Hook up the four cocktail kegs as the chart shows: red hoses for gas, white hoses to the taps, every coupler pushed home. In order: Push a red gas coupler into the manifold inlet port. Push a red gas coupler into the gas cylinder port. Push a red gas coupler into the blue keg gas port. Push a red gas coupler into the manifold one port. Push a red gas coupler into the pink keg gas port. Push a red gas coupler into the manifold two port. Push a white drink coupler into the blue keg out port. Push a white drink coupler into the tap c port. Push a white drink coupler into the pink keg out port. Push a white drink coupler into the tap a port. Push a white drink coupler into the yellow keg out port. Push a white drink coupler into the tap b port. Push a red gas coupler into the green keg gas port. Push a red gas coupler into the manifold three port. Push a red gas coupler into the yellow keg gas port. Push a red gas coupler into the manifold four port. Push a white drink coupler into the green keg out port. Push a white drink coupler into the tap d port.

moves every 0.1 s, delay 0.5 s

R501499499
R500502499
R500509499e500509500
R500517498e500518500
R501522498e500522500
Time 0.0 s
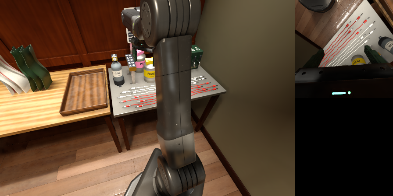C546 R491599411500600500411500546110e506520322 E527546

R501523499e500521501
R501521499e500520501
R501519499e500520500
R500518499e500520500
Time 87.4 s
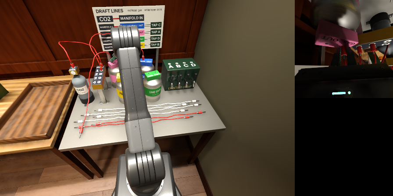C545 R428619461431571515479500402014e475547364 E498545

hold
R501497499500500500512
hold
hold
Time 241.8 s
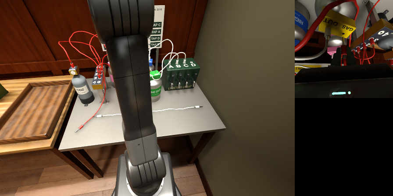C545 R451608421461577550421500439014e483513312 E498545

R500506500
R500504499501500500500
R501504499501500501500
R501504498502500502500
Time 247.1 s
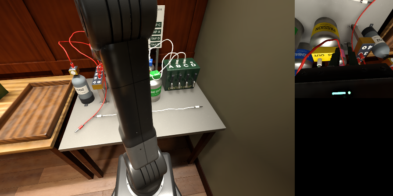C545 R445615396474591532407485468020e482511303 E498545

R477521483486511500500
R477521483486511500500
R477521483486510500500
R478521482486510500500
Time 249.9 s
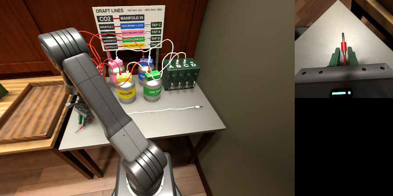C545 R393672355474587458415500553020e436542336 E498545

hold
hold
hold
hold
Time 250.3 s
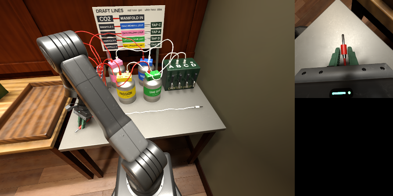C545 R392674354474587458415500553020e434544336 E498545

hold
R502484501
R504468502501500500500
R508457506505498499500
R512453510510496498500
R517453515514495497500
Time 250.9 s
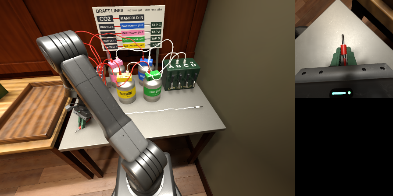C545 R392674354474587457415500553015e434544336 E498545

R521457518516495497500
R523460521517494496500
R525462522518494496500
R526464522518494496500
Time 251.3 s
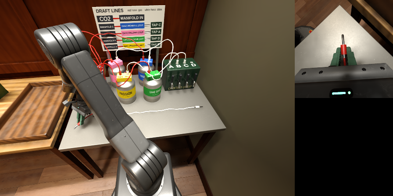C545 R394660356475589462414498551015e443532328 E498545

R527466523517494496500
R527467523517494496500
R527467523518494496500
R527467522518494496500
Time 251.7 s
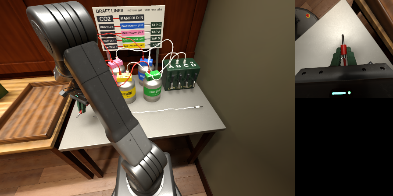C545 R403641365482597483410491542015e456521316 E498545

R527469522518494496500
R527469522518494496500
R526469521518494496500
R524471520517494496500
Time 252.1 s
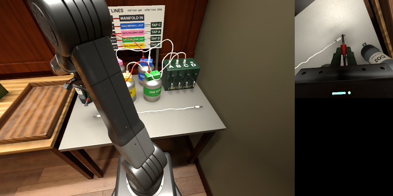C545 R413628373487599504406487532015e465516309 E498545

R521474520517494496500
R515477521518494496500
R509480521518494496500
R501485520518494496500
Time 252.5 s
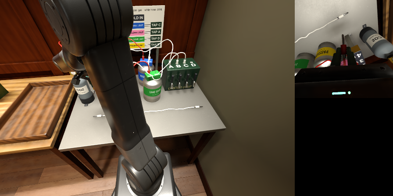C545 R426612385492594533403485518015e478511298 E498545

R493490520518495497500
R484498519517495497500
R478504517517494497500
R475511513516494497500
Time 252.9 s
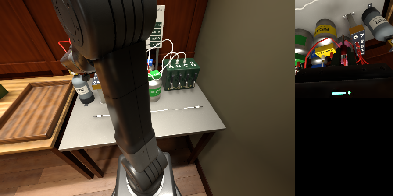C545 R434601394493583555401488505015e483510294 E498545

R476516508514494497500
R480520506511495498500
R486523505
R492521504
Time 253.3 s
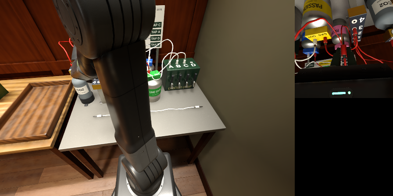C545 R431598402492569572400493496015e481511297 E498545

R497511502
hold
hold
hold
